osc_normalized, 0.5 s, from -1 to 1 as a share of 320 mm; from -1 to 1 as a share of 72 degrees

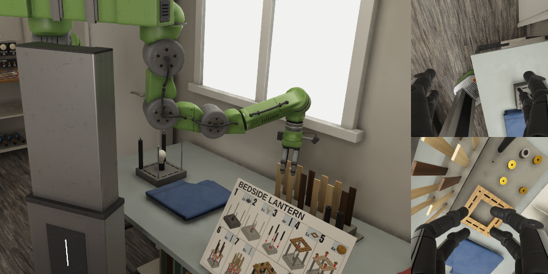R 347 -571 236, 0 1 -100, -100 -5 0, 32, tips 19 -24 147, 18 24 147, -18 24 147, -18 -23 147. L 470 421 339, 0 -1 -100, 75 -66 0, 126, tips 18 74 147, 18 -74 147, -18 -74 147, -18 74 147. Base. Camera -1012 -714 826, 89 30 -34, 34 -94 4

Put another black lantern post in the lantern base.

[-0.181, -0.366, -0.036, 0.003, -0.002, -0.128, 0.50, 0.000, 0.000, 0.000, 0.000, 0.000, 0.000, 0.000, 0.000, 0.000, 0.000, 0.000, 0.000, 0.000, -0.003, 0.001, 0.000, 0.000, 0.000, -1.00, 0.000, 0.000, 0.000, 0.000, 0.000, 0.000, 0.000, 0.000, 0.000, 0.000, 0.000, 0.000, 0.000, 0.000, 0.000]
